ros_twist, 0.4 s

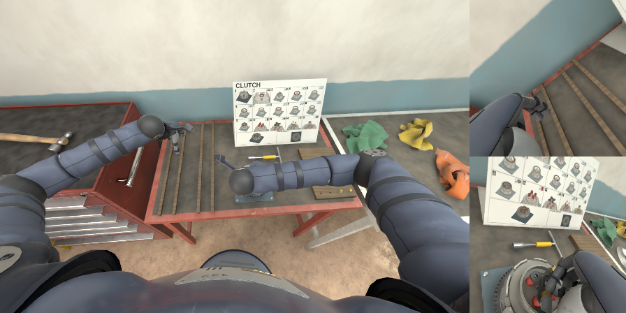R 439 -34 892, 11 6 -99, 81 -59 5, 0, tips 18 34 106, 19 56 108, 7 43 68, -10 42 60, -21 40 54. L 560 277 928, 0 0 -100, -99 -15 0, 84, tips 15 3 125, 24 -97 126, 6 -97 125, -10 -40 66, -22 -39 60. Base. Camera 122 6 1475, 58 5 -82, 8 -100 0

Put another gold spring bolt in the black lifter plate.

right_twist: {linear: {x: 0.000, y: 0.000, z: 0.000}, angular: {x: 0.00, y: 0.00, z: 0.00}}
right_gripper: {position: 0.006}
right_thumb: {thumb_x: -0.001, thumb_y: -0.018, thumb_z: 0.005}
right_index: {index_x: -0.002, index_y: 0.022, index_z: 0.007}
right_middle: {middle_x: 0.000, middle_y: 0.000, middle_z: 0.000}
right_ring: {ring_x: 0.000, ring_y: 0.000, ring_z: 0.000}
right_little: {little_x: 0.000, little_y: 0.000, little_z: 0.000}
left_twist: {linear: {x: 0.000, y: 0.000, z: 0.000}, angular: {x: 0.00, y: 0.00, z: 0.00}}
left_gripper: {position: 0.084}
left_thumb: {thumb_x: 0.000, thumb_y: 0.000, thumb_z: 0.000}
left_index: {index_x: 0.000, index_y: 0.000, index_z: 0.000}
left_middle: {middle_x: 0.000, middle_y: 0.000, middle_z: 0.000}
left_ring: {ring_x: 0.000, ring_y: 0.000, ring_z: 0.000}
left_little: {little_x: 0.000, little_y: 0.000, little_z: 0.000}
cmd_vel: {linear: {x: 0.000, y: 0.000}, angular: {z: 0.000}}
